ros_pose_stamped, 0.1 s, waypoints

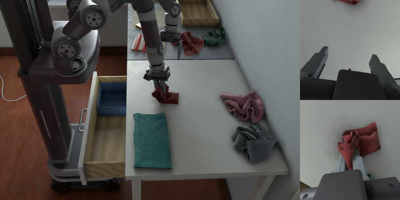R 440 -149 179, 16 -8 -98, 91 -37 18, 16. L 489 38 243, -7 -34 -94, -97 25 -2, 94. Base. Camera 320 -1126 1015, 5 74 -67, 100 -5 2
right_pose: {position: {x: 0.4396, y: -0.1490, z: 0.1785}, orientation: {x: 0.826, y: 0.556, z: 0.046, w: 0.079}}
right_gripper: {position: 0.0160}
left_pose: {position: {x: 0.4893, y: 0.0384, z: 0.2427}, orientation: {x: 0.602, y: -0.780, z: 0.114, w: 0.132}}
left_gripper: {position: 0.0940}
base: {forward: 0.0000, left: 0.0000, turn_left: 0.000}

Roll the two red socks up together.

right_pose: {position: {x: 0.4202, y: -0.1380, z: 0.1785}, orientation: {x: 0.826, y: 0.557, z: 0.042, w: 0.073}}
right_gripper: {position: 0.0090}
left_pose: {position: {x: 0.4895, y: 0.0383, z: 0.2425}, orientation: {x: 0.598, y: -0.783, z: 0.114, w: 0.130}}
left_gripper: {position: 0.0936}
base: {forward: 0.0002, left: -0.0002, turn_left: 0.000}
